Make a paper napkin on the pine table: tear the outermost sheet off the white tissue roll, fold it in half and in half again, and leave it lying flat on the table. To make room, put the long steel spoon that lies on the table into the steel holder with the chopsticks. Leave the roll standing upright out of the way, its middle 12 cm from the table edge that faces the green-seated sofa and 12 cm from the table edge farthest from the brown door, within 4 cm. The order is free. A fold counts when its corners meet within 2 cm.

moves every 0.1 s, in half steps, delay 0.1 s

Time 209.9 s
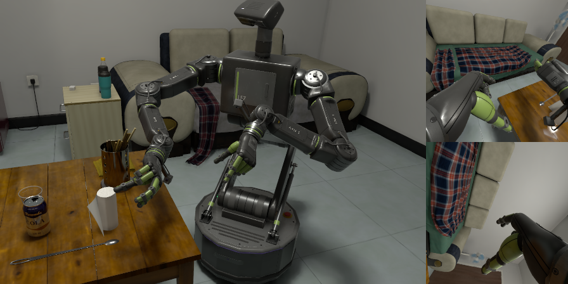C524 R445632453432524431567482428096t515488623i524605624m506606625r490540566l479539560e440603573 L508631488431571485479500598072t515512623i515394624m506456575r490460566l479461560e606628517

R501486502 L501486502e498490501
R501486502 L499488503e500490500
R501488502 L499488503e499488498
R501488502 L500488500e500490500
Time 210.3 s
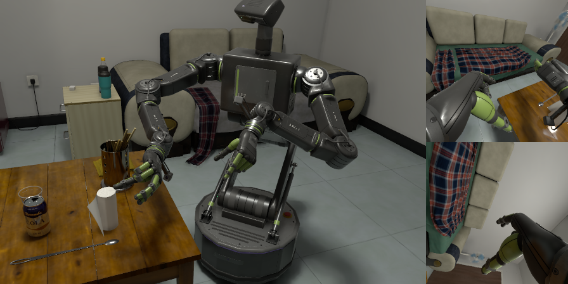C524 R445630453432524431567482428096t515488623i524605624m506606625r490540566l479539560e440601573 L508629488431571485479500598072t515512623i515394624m506456575r490460566l479461560e606626517

R501488502 L500488500e500490500
R501486502 L501488502e500490500
R501488502 L501488502e500492500
R499488503 L501488502e500492500
